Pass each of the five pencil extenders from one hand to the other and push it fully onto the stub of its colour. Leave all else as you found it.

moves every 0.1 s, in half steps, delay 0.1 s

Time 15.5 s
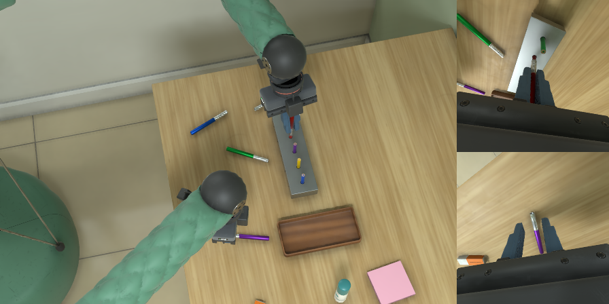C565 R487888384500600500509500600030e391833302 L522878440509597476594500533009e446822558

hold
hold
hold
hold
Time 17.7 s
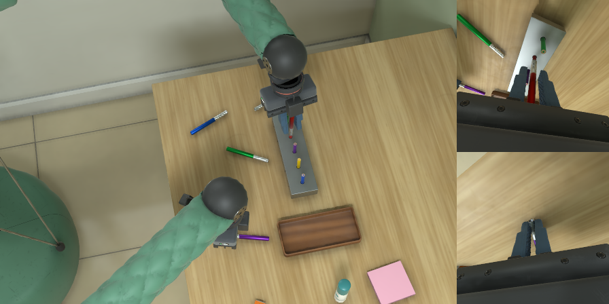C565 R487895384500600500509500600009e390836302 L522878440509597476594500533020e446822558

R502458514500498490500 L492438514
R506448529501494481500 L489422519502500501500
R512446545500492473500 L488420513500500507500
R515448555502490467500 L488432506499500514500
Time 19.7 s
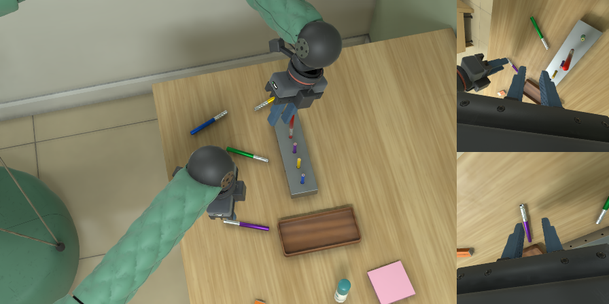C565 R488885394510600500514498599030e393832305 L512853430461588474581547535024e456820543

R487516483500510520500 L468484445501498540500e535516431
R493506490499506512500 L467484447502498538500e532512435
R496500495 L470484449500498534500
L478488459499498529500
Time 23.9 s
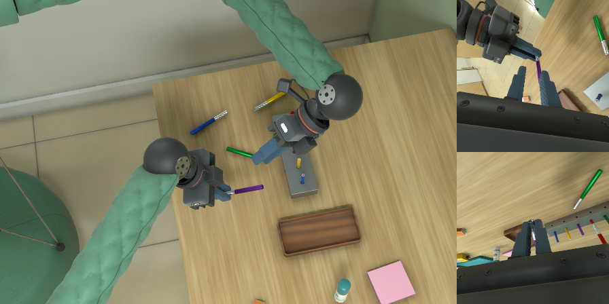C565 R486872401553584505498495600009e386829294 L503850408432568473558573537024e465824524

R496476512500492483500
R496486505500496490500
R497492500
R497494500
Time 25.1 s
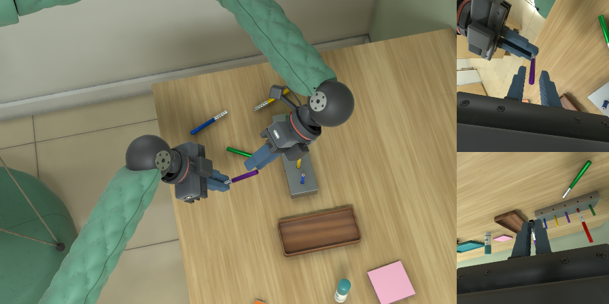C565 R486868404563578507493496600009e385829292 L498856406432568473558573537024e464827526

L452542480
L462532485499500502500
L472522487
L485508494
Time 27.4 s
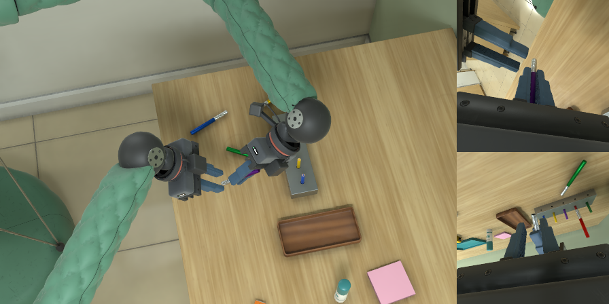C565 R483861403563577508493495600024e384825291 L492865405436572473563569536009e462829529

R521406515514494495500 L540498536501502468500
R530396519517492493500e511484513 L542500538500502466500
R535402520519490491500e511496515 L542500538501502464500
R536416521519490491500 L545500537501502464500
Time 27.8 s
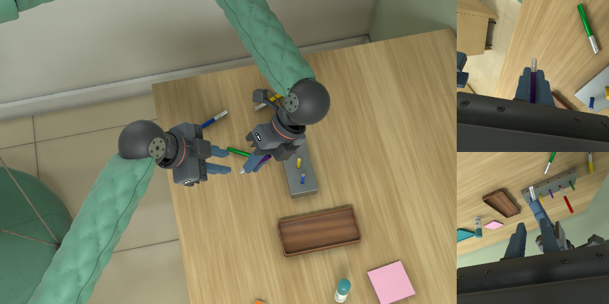C565 R490841407566573520487485598024e386820292 L501865413455585474578552536009e460825535

R538434520519492491500 L543498536500502466500
R536454521519492491500 L543500536500502466500
R536474521520490490500 L545498537501500464500
R535494523521490491500 L543498536501500464500
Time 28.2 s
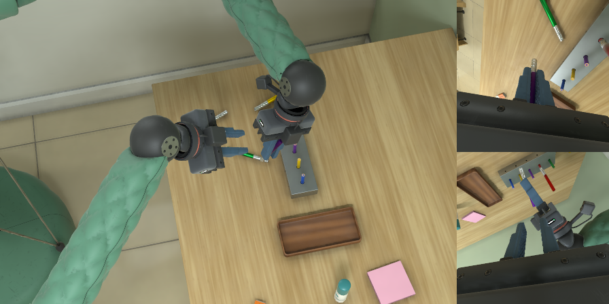C565 R498831412568565534479473594024e387822294 L511866420477594475589531534009e457823541

R532508518519492491500 L543498536500502466500
R526516516515494493500 L543498536500502466500e488494521
R517516510509496494500 L540500534501502468500e489494519
R508508506 L533504529501500471500e490496517
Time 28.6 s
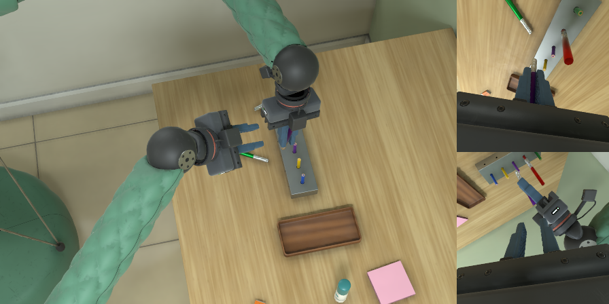C565 R504834415569558543474464590024e388830296 L521866428500597475594509533009e453820548

R499500502503498500500 L520508520501500481500
L509502509500500490500
L503502502
L498500499501500498500
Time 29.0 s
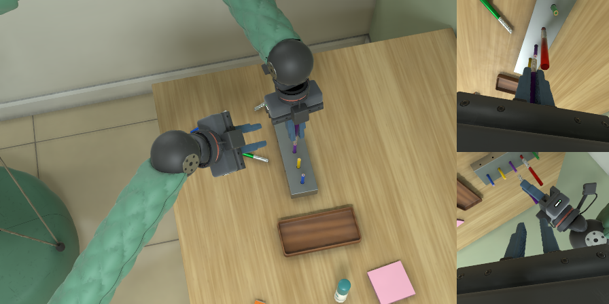C565 R505835415569557545473463589024e388831296 L524868430509596475594500533009e451820551

hold
L497496500
hold
hold
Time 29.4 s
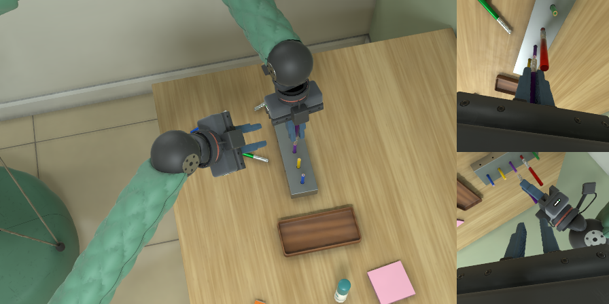C565 R505835415569557545473463589024e388831296 L524869431509597475594500533009e451820551

hold
L497498498
L497502498
L497504500
L497504500
L497504500
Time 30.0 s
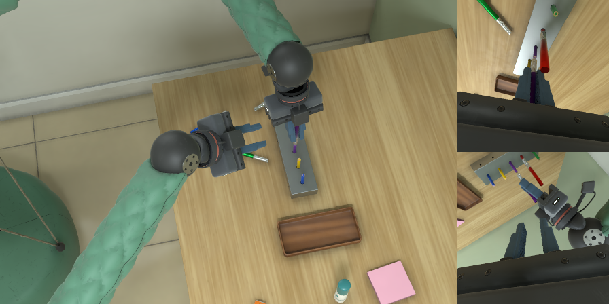C565 R505835415569557545473463589024e388831296 L524870431509597475594500533009e451821551

L496506499
L497506500
L498508499
L498508499
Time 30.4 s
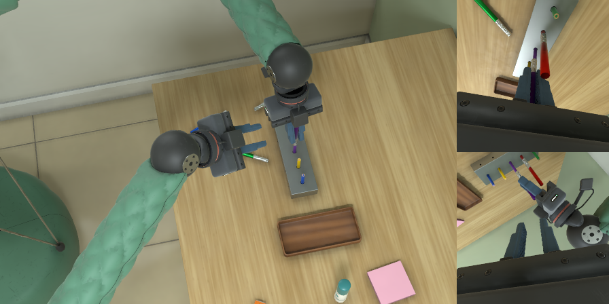C565 R505835415569557545473463589024e388831296 L524872431509597475594500533009e451822551

L497510498
L497508500
L497508500
L497510500
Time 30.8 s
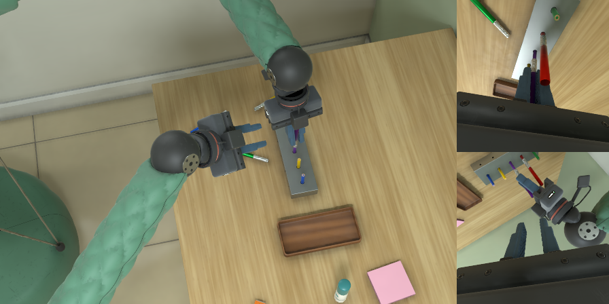C565 R504835415569557545473463589024e388831296 L524874431509596475594500533009e451822551

R498498499 L498512499
L497510498
L497510498
L497514500
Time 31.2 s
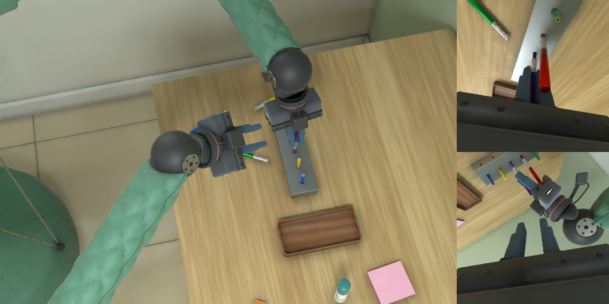C565 R505835415569557545473463589024e388831296 L524876431509596475594500533009e451823551

L497516500
L497516500
L497514498
L497516498
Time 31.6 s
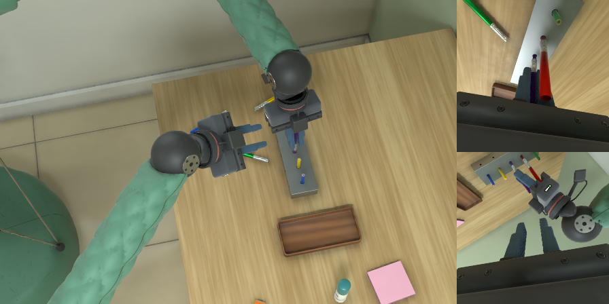C565 R505835415569557545473463589024e388831296 L524878431509596475594500533009e451824551

hold
hold
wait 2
L497504500
L497494500
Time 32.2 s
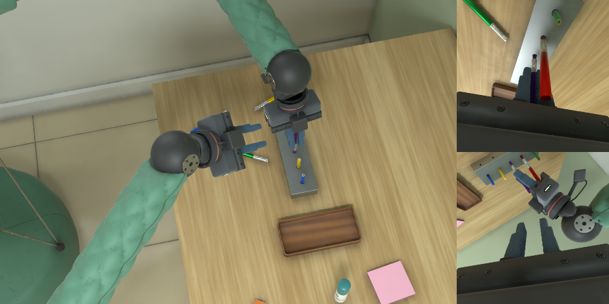C565 R505835415569557545473463589024e388832297 L524878431509596475594500533009e451824551

hold
L497494498500500500511
hold
hold
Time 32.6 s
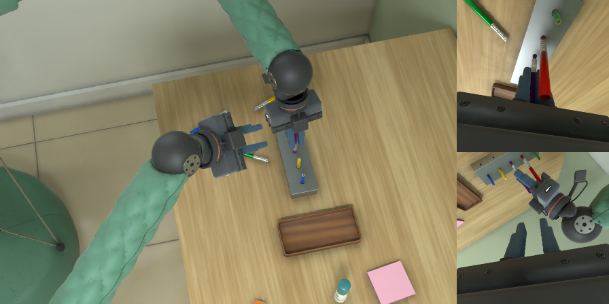C565 R505835415569557545473463589024e388831296 L524878431508597475594501533011e451824551

hold
L497496500
hold
hold
hold
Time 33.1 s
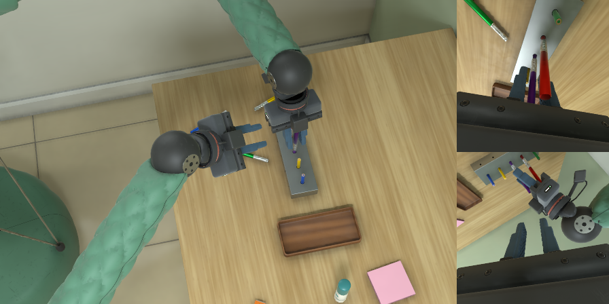C565 R505835415569557545473463589024e388831296 L524877431508596475594500533020e451824551

R491490496 L496482502
R485484497 L495466506
R491488516 L492440514
R501500536 L489424519500500500510e497476508
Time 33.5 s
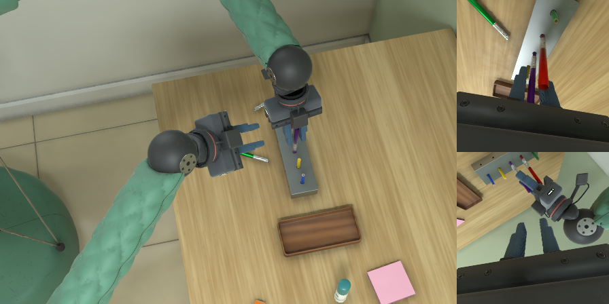C565 R503833416569557545473463589024e388830296 L523871432508596475594500533020e450822553

R508508537 L488414523501502498500e497474508
R505506524 L484422523503506500500
R501502508 L478452524508514499500
L470478525512522497500
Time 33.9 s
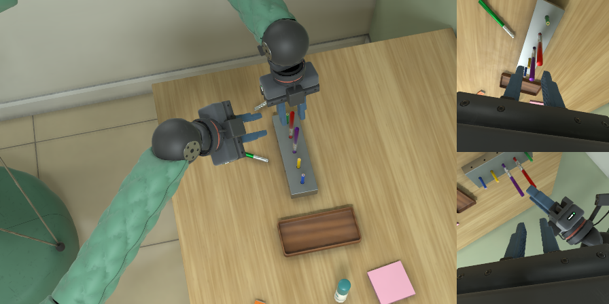C565 R505835422569557545473463589024e390831300 L521857437508597477596499528030e448817556

R496496499 L463500528515528496500
L462510529516530494500
L460516528519532494500
L461518526519534494500
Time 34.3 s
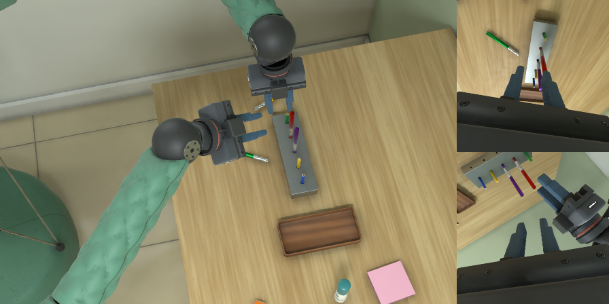C565 R505835422569557545473463589024e390831300 L513859444508599487599492507030e445816560

L460520525518534496500
L460520525518532496500
L462522525518532496500
R497496500 L462522522516534494500
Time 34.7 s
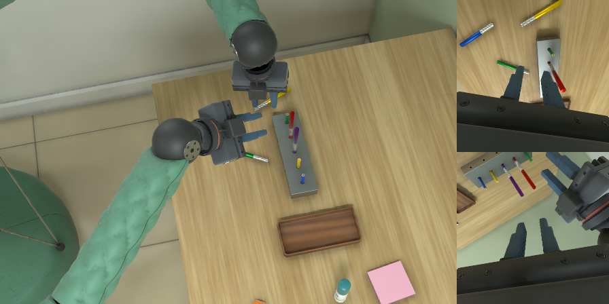C565 R505835422569557545473463589024e390831300 L506864449510599497598490481030e443817563

L463524520517532493500
L462526522519532494500e495498506
L463528520518532496500
L463528518518532496500
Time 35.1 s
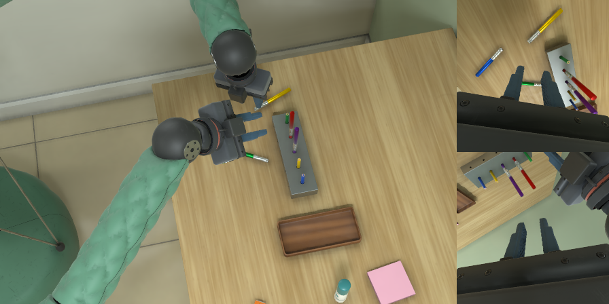C565 R505835422569557545473463589024e391831301 L498870454515599507590489457030e440816566

L462530515519534494500
L464532516519534494500
L464536516518534496500
L463536513516532494500
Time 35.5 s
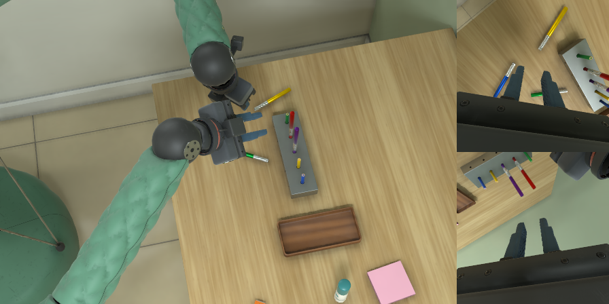C565 R505835422569557545473463589024e391831301 L491878457522596515576493435030e438818568

L465534511516532494500
L466536510516530494500
L474526506514522495500
L482516504510514497500
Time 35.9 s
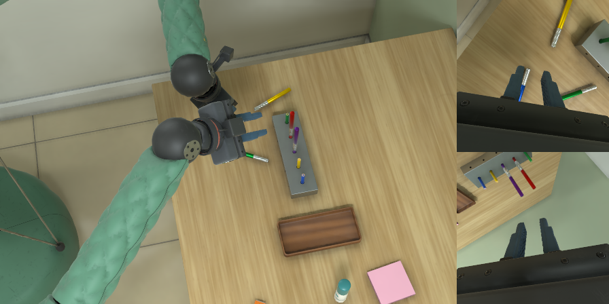C565 R505835422569557545473463589024e391831301 L485885459530593521561498420030e437819569

L489508502504508498500
hold
L496498499500502500500
hold
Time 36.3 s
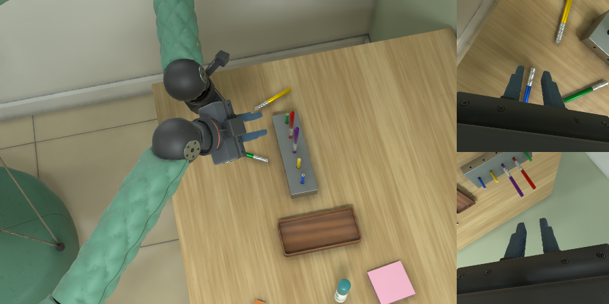C565 R505835422569557545473463589024e391831301 L484887460531593521557500418030e437820570

L498496499
hold
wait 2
L498502499
L498510499500502500500
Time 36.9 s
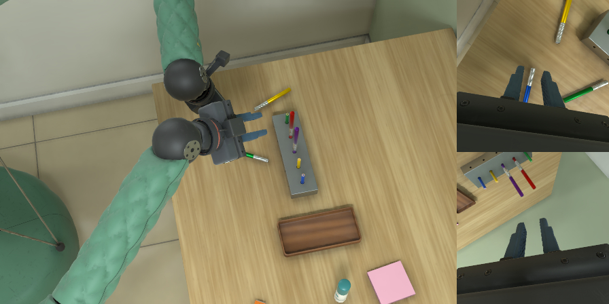C565 R505835422569557545473463589024e391831301 L484887460531593521557500418030e437820569

L501522498
L501530498500502500500
L498526499500502500500
L498518499
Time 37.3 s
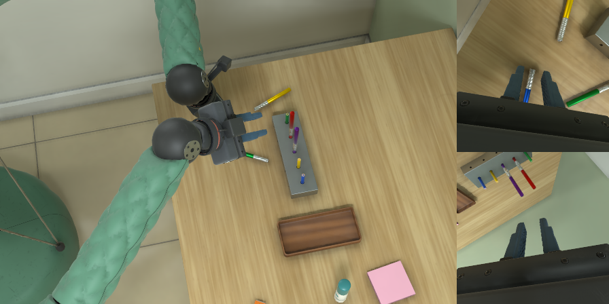C565 R505835422569557545473463589024e391831301 L484893460531593521556500417030e437821569

hold
hold
L497496500
L497496500500500500470
hold
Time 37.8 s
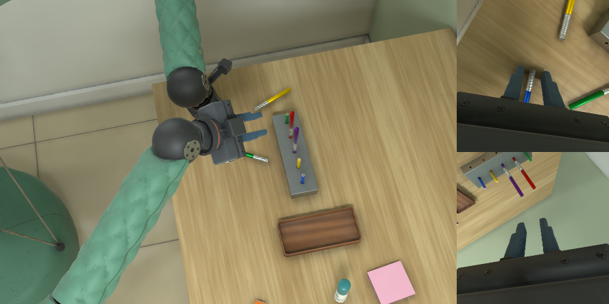C565 R505835422569557545473463589024e391831301 L484894460531593521556500417030e437822569

hold
hold
hold
hold
hold
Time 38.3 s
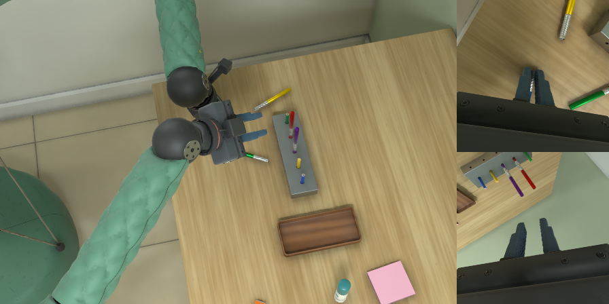C565 R505835422569557545473463589024e391831301 L484894460531593520556500417009e437822569

hold
L498486499
L500472497
L513454489494498505500
L528444478487496515500
L542440469481494523500
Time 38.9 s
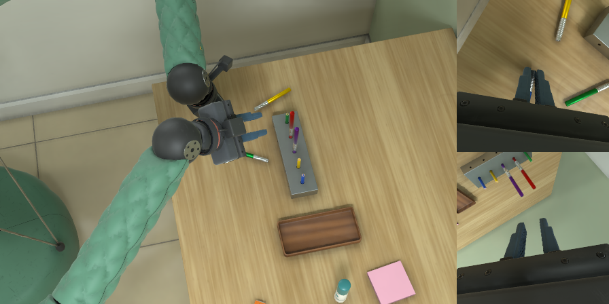C565 R505835422569557545473463589024e391831301 L486888458528594518557499418009e438820568

L552440461477494525500
L556438459473492527500
L558438458473492527500e530494465
L556438459473492527500e534492460
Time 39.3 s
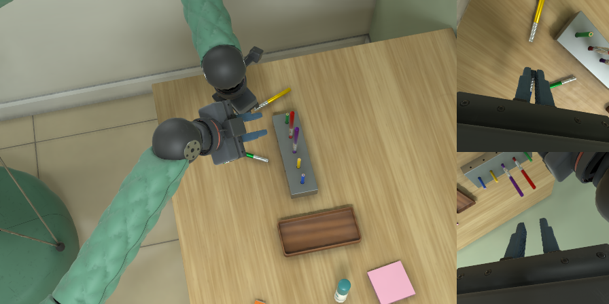C565 R505835422569557545473463589024e391831301 L498876450508600503561497421009e442818563

L558436458473492527500
L556438459473492527500
L556434459473492527500
L555436461474492526500
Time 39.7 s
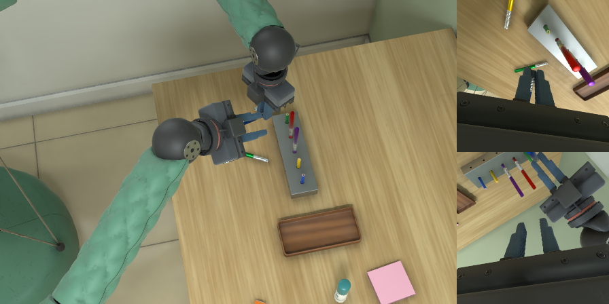C565 R505835422569557545473463589024e391831301 L512862440485597481567495426009e449817555

L552440461477494525500
L539452469482496519500
L525468479488496513500
L510482490494498505500
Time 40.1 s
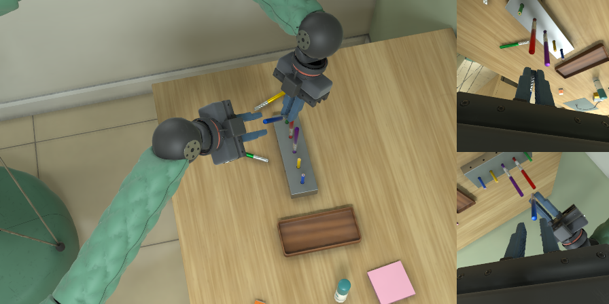C565 R505835422569557545473463589024e391831301 L521853435473591468570496429009e454818548

L502488497496498502500
hold
hold
hold
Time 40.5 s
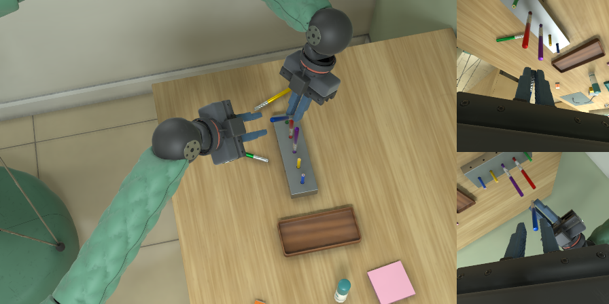C565 R505835422569557545473463589024e390831300 L522851434472589465571495430009e454818547

R506504505498500499500 L498498499
R516512512
R528522523
R537530527
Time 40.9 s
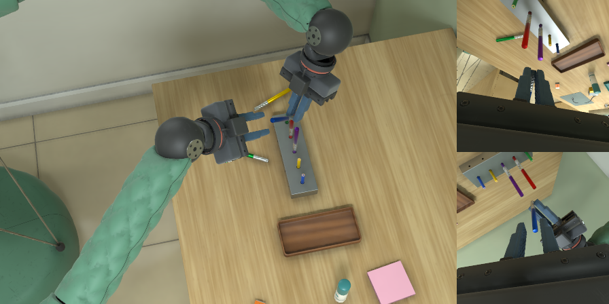C565 R509838424569557544473464589024e393832304 L522852434472590466571495430009e454818547

R544534532
R542532530
R532524523
R521516515
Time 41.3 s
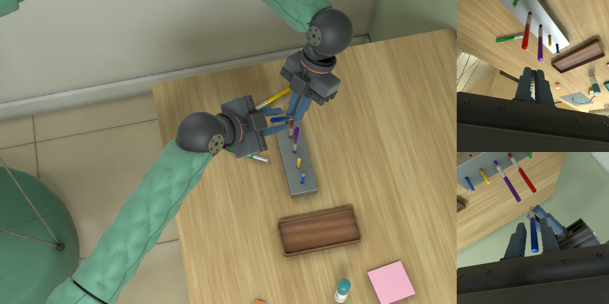C565 R517844430569557544473464589024e397834313 L522852434472590466571495430009e454818547

R507506507
hold
hold
R496498499500500500476
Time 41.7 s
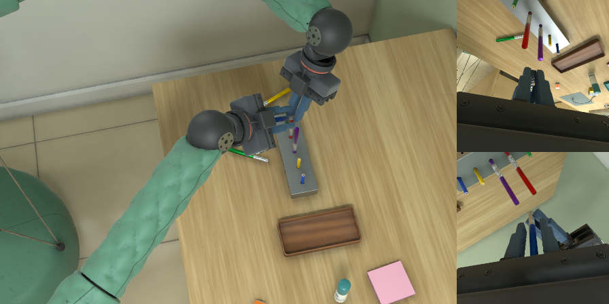C565 R519846431569557544473464589024e397835314 L522852434472590466571495430009e454818547

R497498500
hold
hold
hold
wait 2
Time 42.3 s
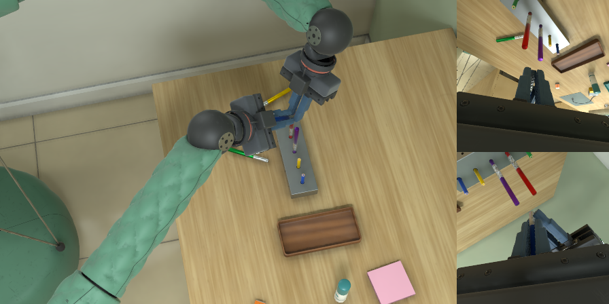C565 R519846431569557544473464589009e397835314 L522852434472590466571495430009e454818547

hold
L497496498500500500515
hold
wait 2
L499490502500500500506
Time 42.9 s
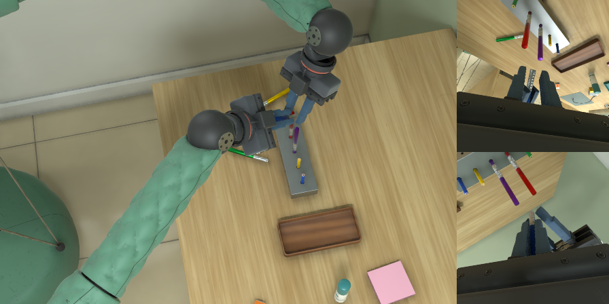C565 R519846431569557544473464589009e397835314 L522852434472590466571496430024e454818547

L501482506
R499498494496500502500 L497480518502502497500e501494498
R502504487491500509500 L487490532507504493500e496488509
R507510480486500517500 L473512547511506488500
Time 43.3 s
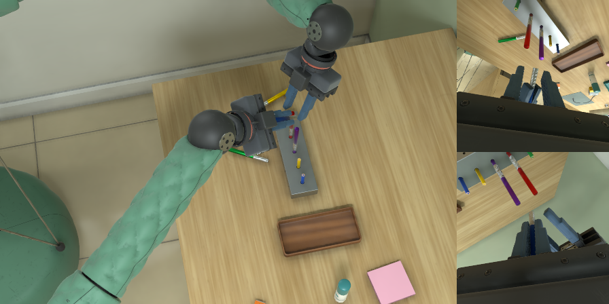C565 R520847430567560543473466590009e398833314 L522849437473591468570496429030e453816549

R512516474479500522500 L459542554516510484500
R511518471476500527500 L452562559517512483500
R511526468475502528500 L453574555517512483500
R513530465473502527500 L457580556518512481500
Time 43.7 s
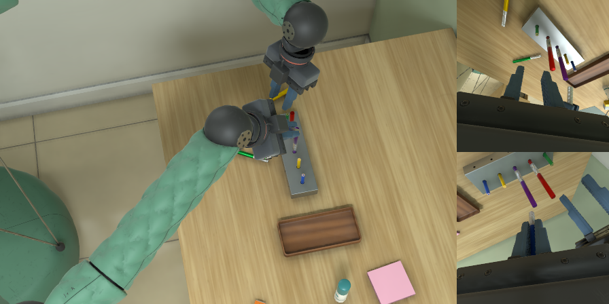C565 R523853424555578531479477595009e402824320 L513862449483597480564496423030e445817560

R513528468474500526500 L462580549518512481500
R513534465475500528500 L466582547518512481500e477508525
R512536467475502528500 L468584544520512482500e482508519
R511536468475502524500e524494579 L476572537516510484500e489506512
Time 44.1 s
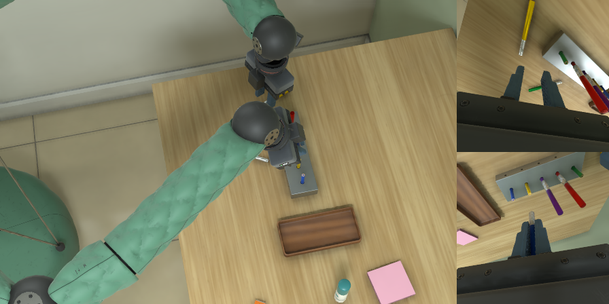C565 R526860417538591516483490598009e406817330 L506880459495600495556499417030e439818567

R509542474478500521500 L484552526511506488500
R506534482484500516500 L492524511
R501518488491502509500
R497508493 L496498499
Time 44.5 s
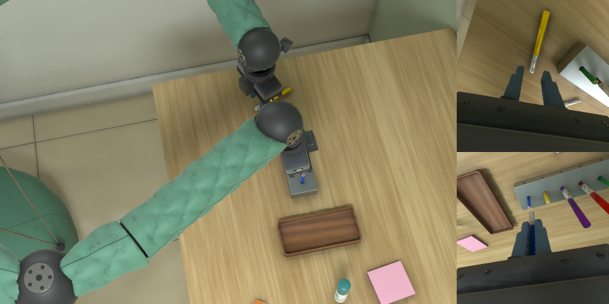C565 R528868413526596504484500599009e408817338 L504888463500600499554500416030e437819570

R497500498499500502500 L497494498501502498500
hold
R497496500 L498496499500500500500
R497498500
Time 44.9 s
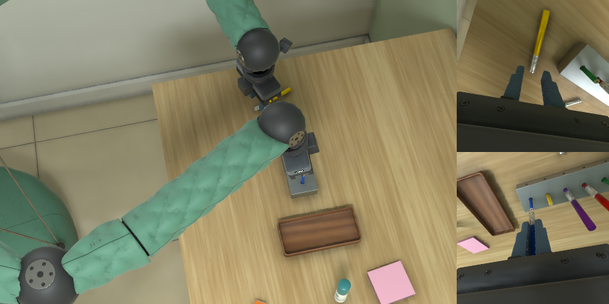C565 R528868413525597504484500599009e408817339 L504888463500600500554500416030e437819570

hold
hold
R496498499
R496502499
R497506498
